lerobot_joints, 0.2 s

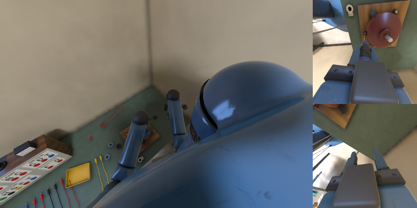R joints 31 -4 117 0 -113 -80, 353 -380 201, 0 0 -100, 75 -66 0, 52. L joints -55 17 94 0 -111 131, 340 -153 219, 0 0 -100, 97 -23 1, 30. Torso joints 817. Base. Camera 87 -45 951, 44 -35 -83, -62 -78 0
{"right_j1.pos": 31.1, "right_j2.pos": -4.2, "right_j3.pos": 116.8, "right_j4.pos": 0.0, "right_j5.pos": -112.6, "right_j6.pos": -80.1, "right_grip.pos": 55, "left_j1.pos": -54.8, "left_j2.pos": 16.6, "left_j3.pos": 94.3, "left_j4.pos": -0.1, "left_j5.pos": -110.6, "left_j6.pos": 131.3, "left_grip.pos": 32, "t1.pos": 816.9, "forward.pos": 0.0, "left.pos": 0.0, "turn_left.pos": 0.0}

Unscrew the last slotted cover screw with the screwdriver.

{"right_j1.pos": 31.0, "right_j2.pos": -4.2, "right_j3.pos": 116.7, "right_j4.pos": 0.0, "right_j5.pos": -112.5, "right_j6.pos": -80.0, "right_grip.pos": 55, "left_j1.pos": -54.7, "left_j2.pos": 16.5, "left_j3.pos": 94.6, "left_j4.pos": 0.1, "left_j5.pos": -110.8, "left_j6.pos": 102.8, "left_grip.pos": 21, "t1.pos": 817.0, "forward.pos": 0.0, "left.pos": 0.2, "turn_left.pos": 0.0}
